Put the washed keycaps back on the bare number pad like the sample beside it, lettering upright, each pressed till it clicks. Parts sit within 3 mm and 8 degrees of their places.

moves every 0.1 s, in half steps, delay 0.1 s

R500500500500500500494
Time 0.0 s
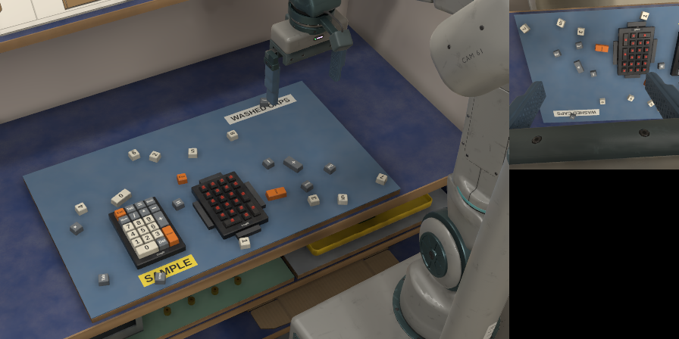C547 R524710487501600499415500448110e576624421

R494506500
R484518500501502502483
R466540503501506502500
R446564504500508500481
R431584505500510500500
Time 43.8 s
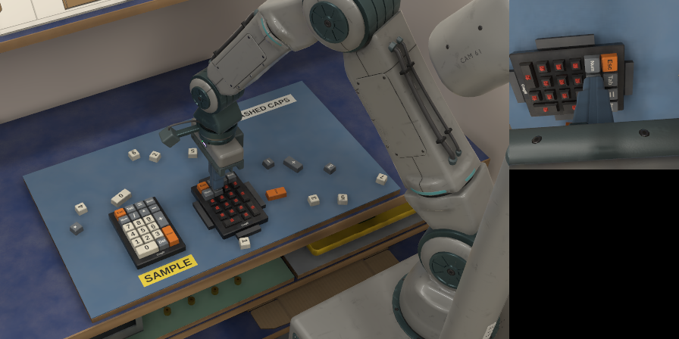C547 R489769489500600500450500587000e533643450

R500520500
R500526500
R500528500
R500530500
hold
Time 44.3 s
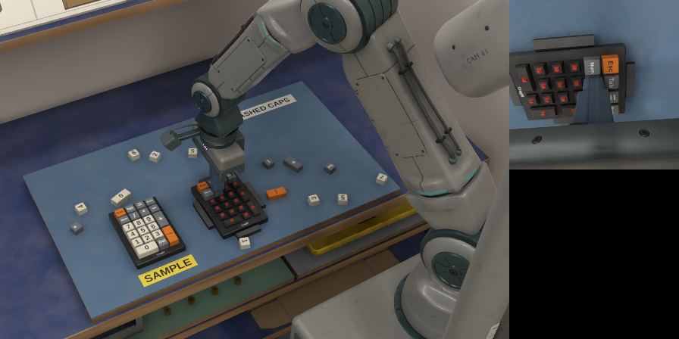C547 R490772489499600501450499587000e531645452

hold
R500506500
R497484500499498498500
R486474496500488500500e513492497
R471474488500474500528
R442490481500450500500
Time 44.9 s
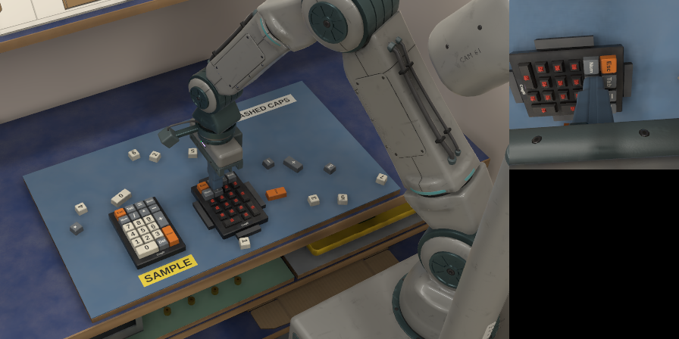C547 R488769489500600500447500585000e533644451

R414498473500428500500
R398500465500412500500
R393500462500406500500
R391500463500404500500
R391500463500404500500
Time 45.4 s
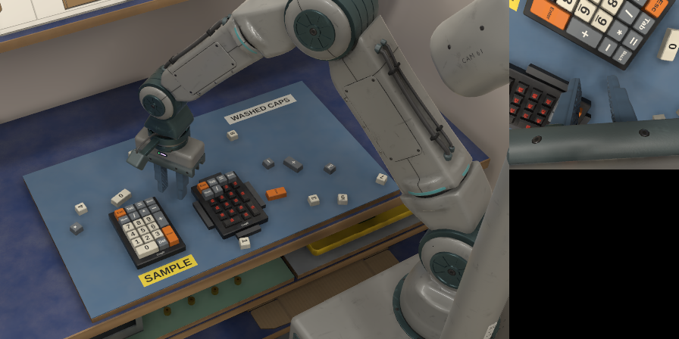C547 R467768481500600500407500536028e526650453

R391500463501404502500
R393502462501404502500
R397506464500408500500
R405512467500416500500
R431516477501438502500
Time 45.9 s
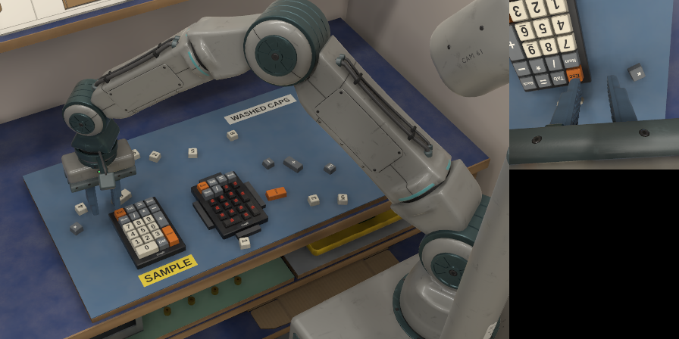C547 R438768471501600500412500452028e512664455

R457514486501460502500
R481508493
R493504498500494500500
hold
hold
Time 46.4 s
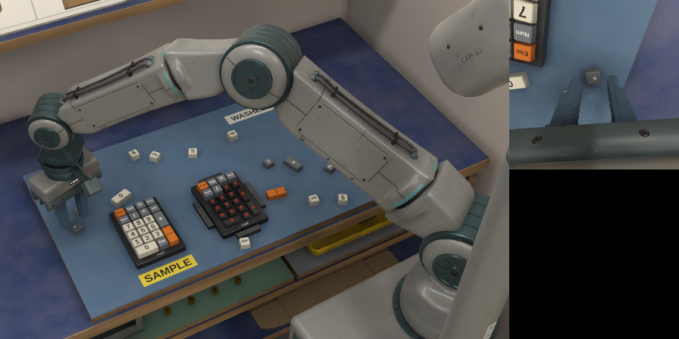C547 R428771468501600500433500426028e506673455

R501514502
R501528502
R501532502
R501524502
hold
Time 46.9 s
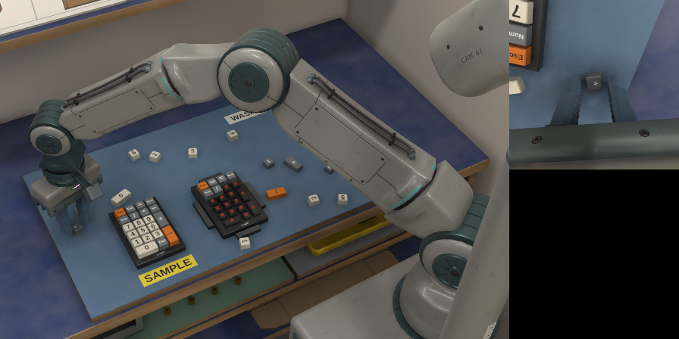C547 R428776468501600500433500426028e505675456

R500504500500500500472
hold
hold
hold
R500498500
R500484500
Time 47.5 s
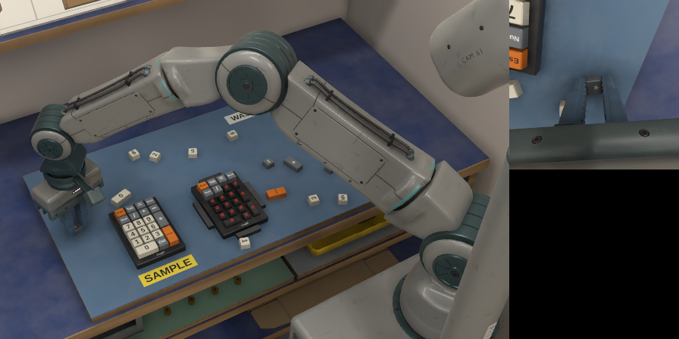C547 R428777468501600500433500426016e504676456

R503466500e515482506
R515456506498512501500
R534460513498526501500
R562470521500550500500
R590480529500574500500
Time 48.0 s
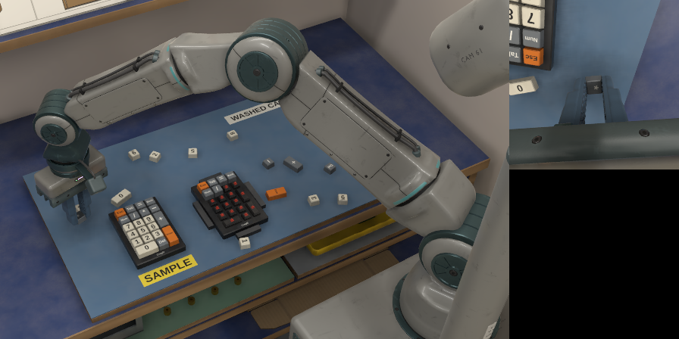C547 R431769469500600500427500432016e509670457

R609488537500590500500
R616494541499594498500
R617500543499596498500
R616500541500598500500
R617500540500598500500
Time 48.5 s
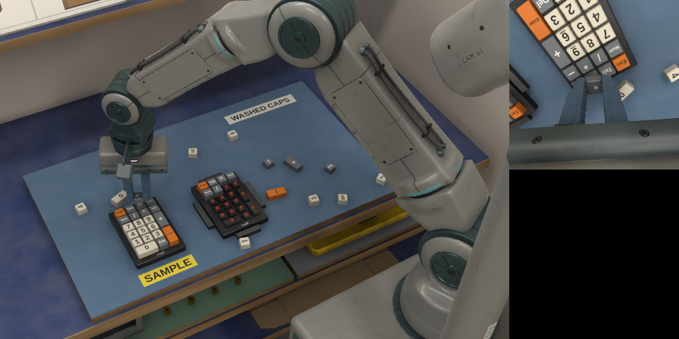C547 R458767479500600500400500503016e523653455

R617500540500596500500
R611502540497592500500
R602502535497584500500
R576506525500562500500
R547512516502540499500
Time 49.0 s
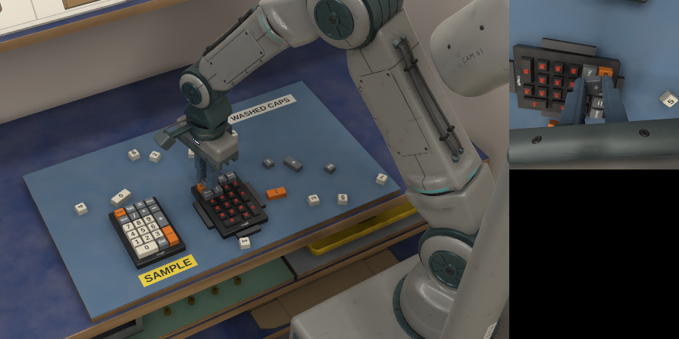C547 R487767489499600499436500577016e535643452

R519510507
R505504503499506498500
R500500500500500500500
hold
hold
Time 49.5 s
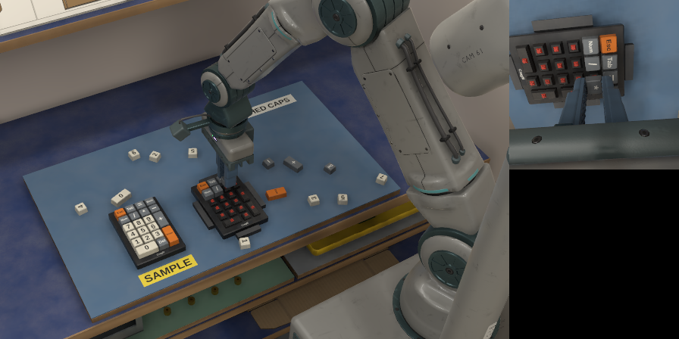C547 R494769491500600500452500588016e535642452

R500506500
R500514500500498500500
R500516500
R500512500
hold
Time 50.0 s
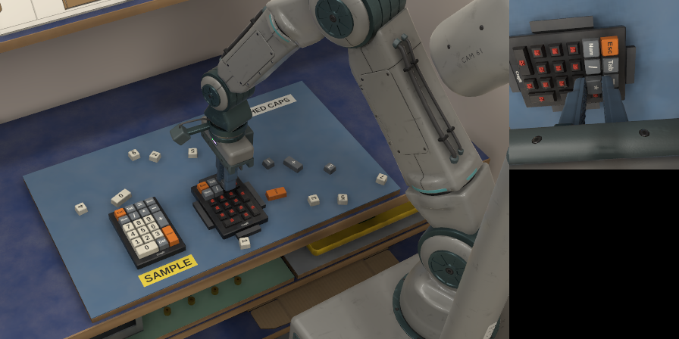C547 R494771491500600500451500587016e534643452

R500502500500500500510
R500500500500500500506
hold
R500494500
R500488500
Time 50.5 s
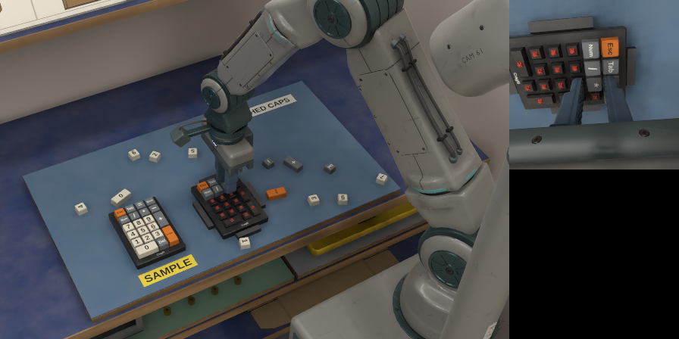C547 R494772491500600500451500587022e534644453

R500488500
R500494500500500500478
hold
hold
hold
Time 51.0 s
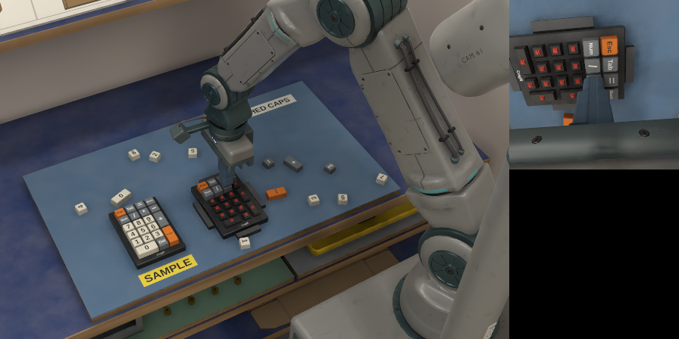C547 R493770491500600500451500587000e535643452

hold
R500508500
R500518500
R500528500
R500530500
R500530500
hold
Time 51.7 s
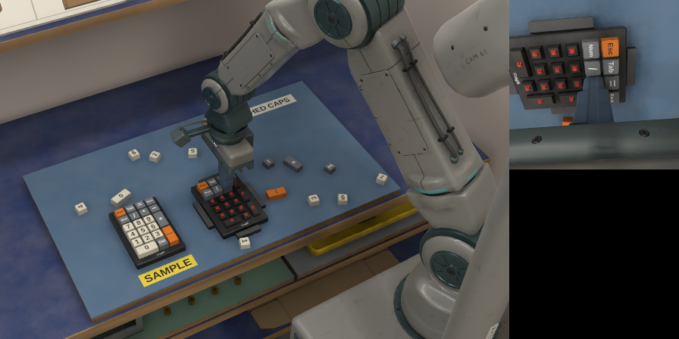C547 R494772491499600501451499587000e533644453

hold
R500506500
R501484502
R511474509500498500500
R522476520500494500528
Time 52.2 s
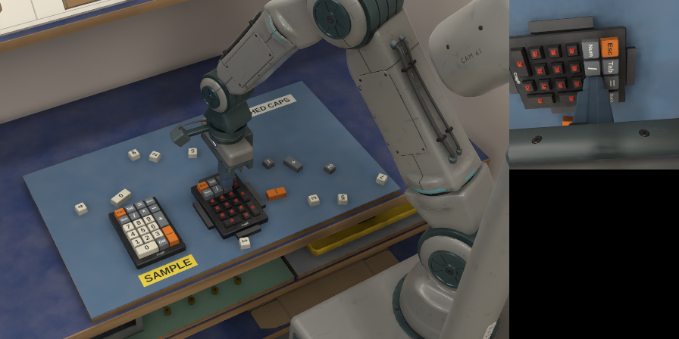C547 R493771491500600500451500587000e534644452

R543488542500490500500e532494526
R560498562500488500500
R573506572500486500500
R569512567500486500500
R551516551500488500500
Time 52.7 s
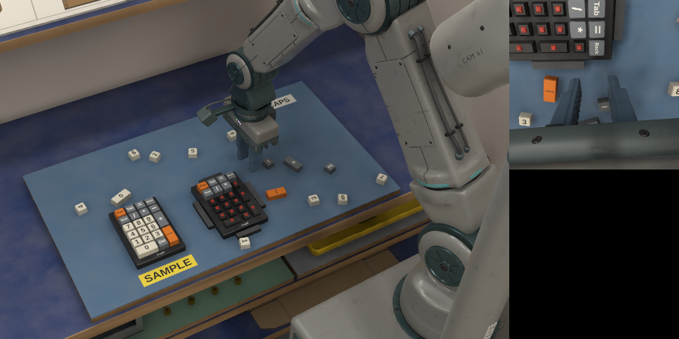C547 R506768503500600500443500582028e542642458

R533514533
R516508516
hold
hold
R500500500500498500500
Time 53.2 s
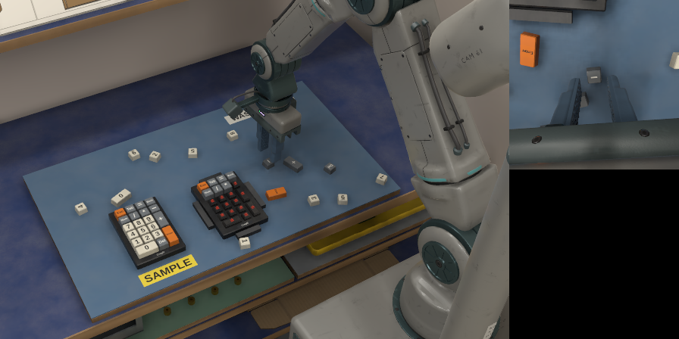C547 R513771511500600500439500579028e546644464

hold
hold
R499516498
R499530498
R500534500
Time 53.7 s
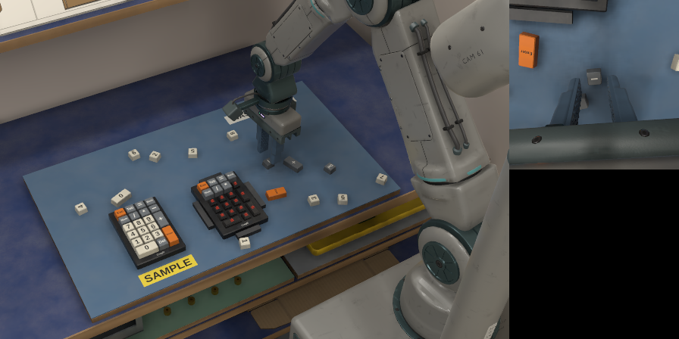C547 R513773511500600500438500578028e545644465

R500524500
R500514500
R500504500502500499472
hold
hold
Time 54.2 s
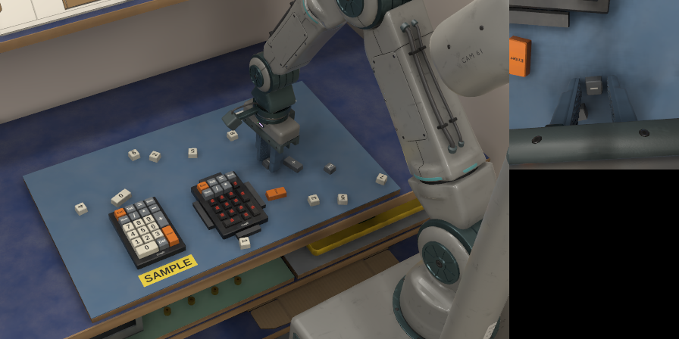C547 R513777511500600500438500578017e543647467

hold
R500498500
R500482500
R499466498
R496456495500490500500
R491460489500476500500
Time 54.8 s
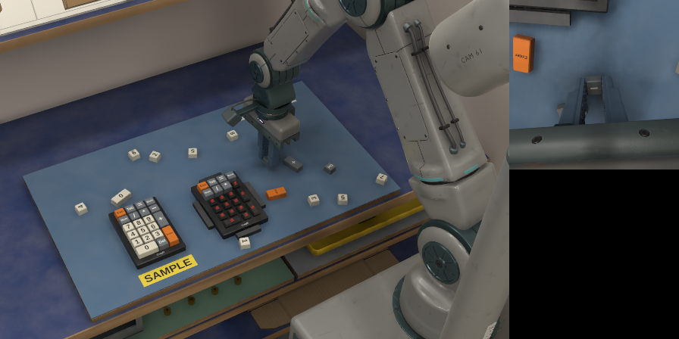C547 R513774511500600500438500578016e544645465

R483470480500454500500
R476480471499432498500
R468490464499418498500
R466498463500414500500
R467500460500412500500
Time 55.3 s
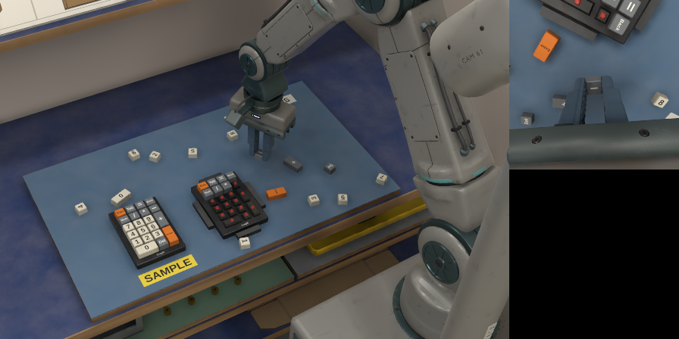C547 R508767505500600500409500542016e547642461

R468500462500412500500e509500508
R468500464500416500500
R470504468500424500500
R477508475500444500500
R486512483500464500500
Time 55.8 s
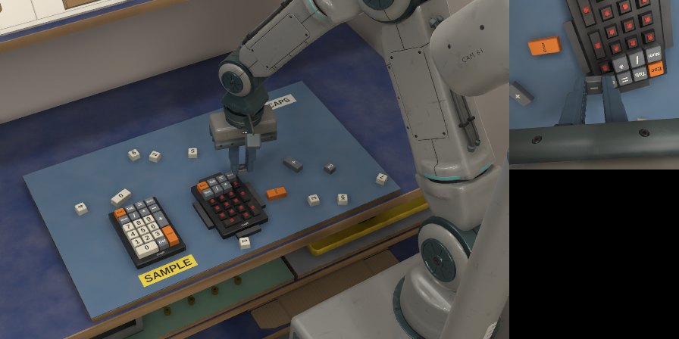C547 R500767495500600500406500467016e548642463

R495510494500482500500
hold
hold
hold
R500506500
R500514500
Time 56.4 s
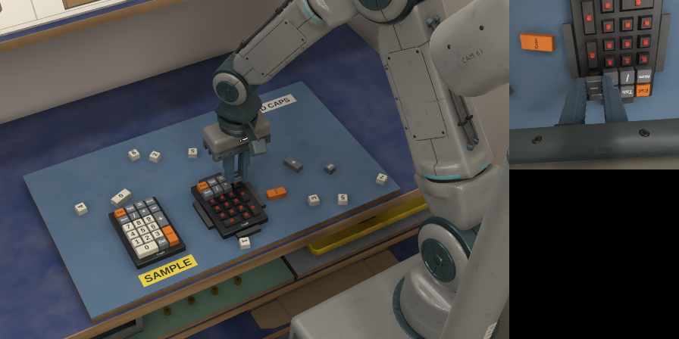C547 R498769493500600500413500451016e547643464

R500516500
R500512500
R500506500
R500502500500500500510
R500502500500500500506
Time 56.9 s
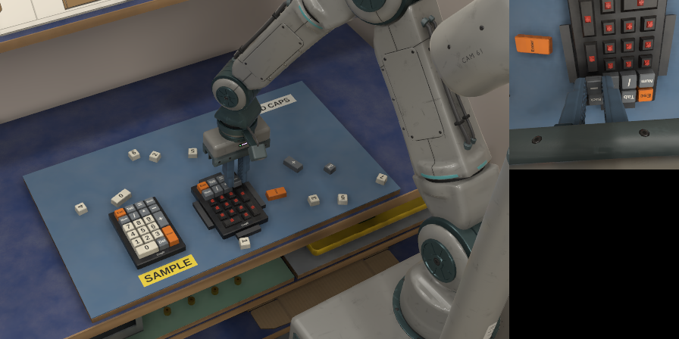C547 R498771493500600500413500451016e546644465

hold
hold
R500500500
R500496500
R500490500
R500490500
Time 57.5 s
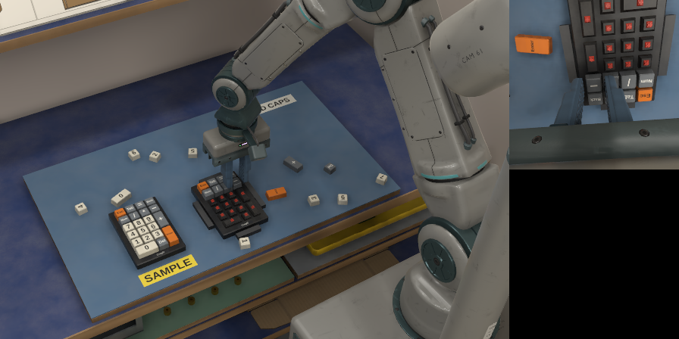C547 R498771493500600500413500451022e546644465

R500494500500500500478
hold
hold
hold
hold
R500508500
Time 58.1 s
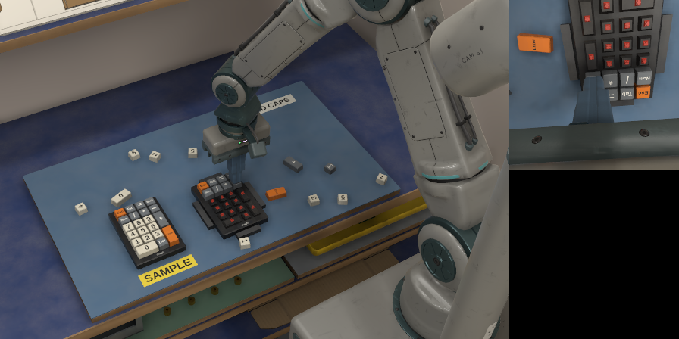C547 R498770493500600500413500451000e547643464

R500518500
R501526502
R501530502
R501532502
hold
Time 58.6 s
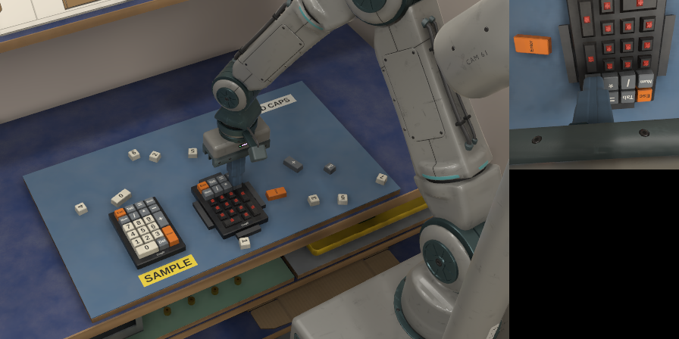C547 R498772493499600501413500451000e545644465

hold
R501506502
R504484502
R515476503500496500500
R534476503500492500528
R566488507500484500500
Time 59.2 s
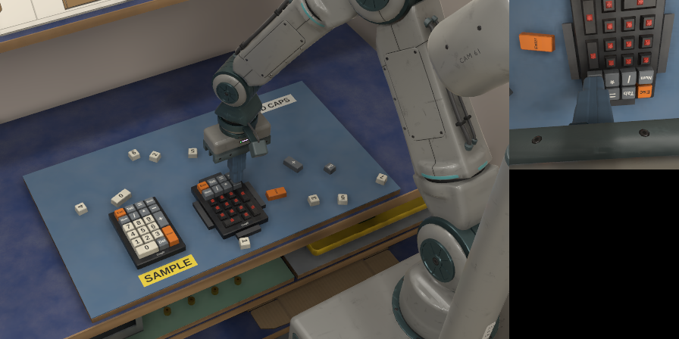C547 R499769493500600500413500450000e548643464

R594496513500478500500
R617498515500474500500
R622500515500472500500
R622500515500470500500
R625500515500470497500
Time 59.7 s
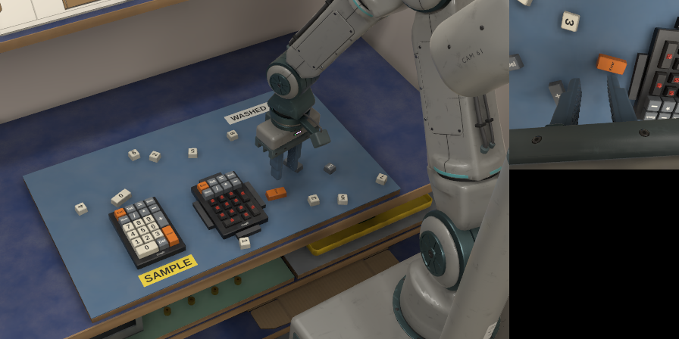C547 R523767496500600500425500434028e563637462

R625500515500472497500
R622502515500472500500e573492494
R618506513500472500500e570496499
R610510513500474497500e558500501
R580514509500482497500e539504506
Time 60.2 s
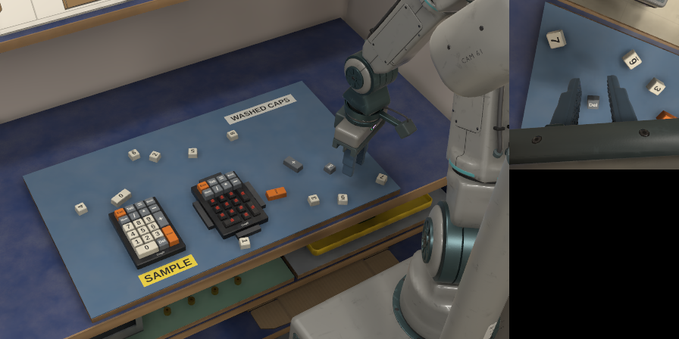C547 R555768500499600500444499417028e581634461

R549516506500488500500e523508509
R524510504e511506507
Re503502503
hold
hold
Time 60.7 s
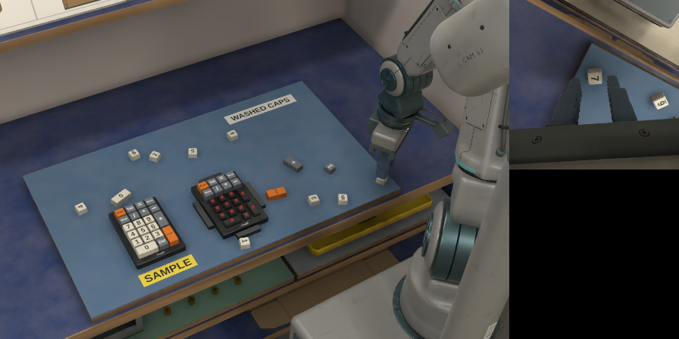C547 R567771502499600500453500412028e587635462

R497516500
R499530498
R499532498
R500522500
R500512500
